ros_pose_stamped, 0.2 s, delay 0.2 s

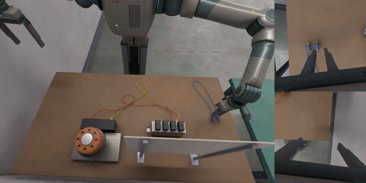R 372 -472 370, 0 0 -100, 0 -100 0, 128. L 485 599 76, 0 0 -100, 36 -93 0, 29. Base. Camera 846 167 817, -52 -8 -85, -16 99 1
right_pose: {position: {x: 0.3719, y: -0.4724, z: 0.3696}, orientation: {x: -1.000, y: 0.001, z: 0.001, w: 0.001}}
right_gripper: {position: 0.1280}
left_pose: {position: {x: 0.4852, y: 0.5991, z: 0.0761}, orientation: {x: 0.983, y: 0.184, z: -0.002, w: 0.002}}
left_gripper: {position: 0.0286}
base: {forward: 0.0000, left: 0.0000, turn_left: 0.000}

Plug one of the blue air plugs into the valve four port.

right_pose: {position: {x: 0.3716, y: -0.4727, z: 0.3696}, orientation: {x: -1.000, y: 0.001, z: 0.000, w: 0.001}}
left_pose: {position: {x: 0.4830, y: 0.6139, z: 0.0740}, orientation: {x: 0.982, y: 0.188, z: 0.000, w: -0.001}}
base: {forward: 0.0001, left: 0.0000, turn_left: 0.000}
